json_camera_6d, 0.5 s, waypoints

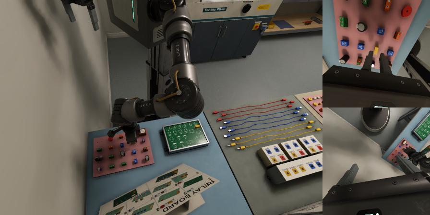R -299 -330 603, -5 60 80, 88 41 -25, 110. L -149 164 806, -4 60 80, -24 -79 57, 20. Camera 813, 5 -60 -80
{"right": {"position": [-0.299, -0.330, 0.603], "rotation": [0.473, -0.692, 0.546, 0.880, 0.405, -0.248], "gripper": 0.110}, "left": {"position": [-0.149, 0.164, 0.806], "rotation": [-0.970, 0.167, -0.177, -0.240, -0.786, 0.570], "gripper": 0.020}}

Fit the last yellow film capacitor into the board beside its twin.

{"right": {"position": [-0.299, -0.330, 0.603], "rotation": [0.474, -0.691, 0.545, 0.879, 0.407, -0.249], "gripper": 0.110}, "left": {"position": [-0.152, 0.186, 0.833], "rotation": [-0.970, 0.164, -0.181, -0.240, -0.784, 0.573], "gripper": 0.020}}
